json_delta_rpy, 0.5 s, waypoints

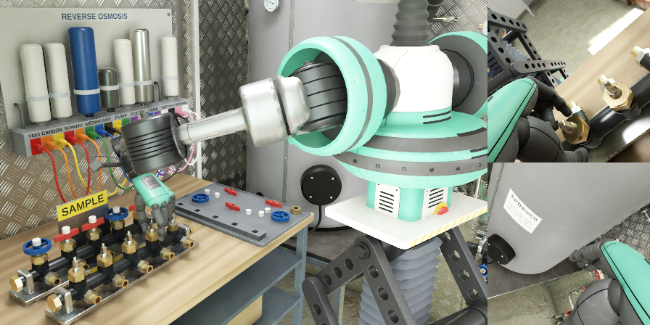R 265 -355 486, -1 0 -100, 88 -48 -1, 96, tips 15 -12 123, 21 106 124, 4 106 125, -13 107 122, -28 104 102. L 411 354 86, 0 0 -100, 98 21 0, 29, tips 15 -16 124, 15 -77 125, 6 -43 74, -10 -40 66, -21 -40 59. Base. Camera -505 753 597, 77 -56 -32, -58 -81 1

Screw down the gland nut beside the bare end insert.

{"right": {"position": {"x": -0.2, "y": 0.1, "z": 0.1}}, "left": {"position": {"x": -0.8, "y": -0.8, "z": 2.0}, "rotation": {"roll": 0.0, "pitch": 0.0, "yaw": 5.8}, "thumb": {"thumb_x": 0.1, "thumb_y": 0.5, "thumb_z": 0.0}, "index": {"index_x": 0.0, "index_y": 0.3, "index_z": 0.0}, "middle": {"middle_x": 0.0, "middle_y": 0.1, "middle_z": -0.4}, "ring": {"ring_x": 0.0, "ring_y": 0.0, "ring_z": 0.2}, "little": {"little_x": 0.0, "little_y": 1.0, "little_z": 1.0}}}
